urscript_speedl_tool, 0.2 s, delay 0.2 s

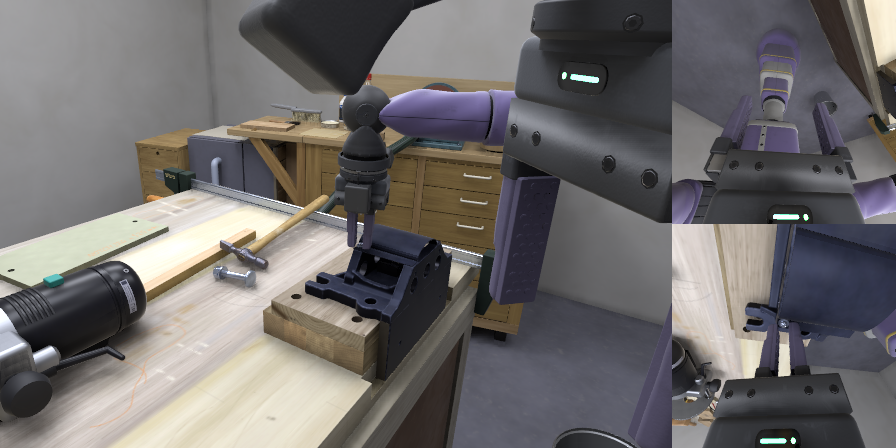R 42 271 613, 0 100 0, 97 0 -26, 11. L 87 92 138, 0 100 0, -21 0 98, 68. Camera 1313, 1 38 93, 100 -3 0

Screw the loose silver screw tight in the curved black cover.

speedl(in_tool([0.003, -0.010, 0.001, -0.02, 0.01, 1.56]), a=5) # right
rq_move(240) # right
speedl(in_tool([0.000, 0.000, 0.000, 0.00, 0.00, 0.00]), a=5) # left
rq_move(0) # left
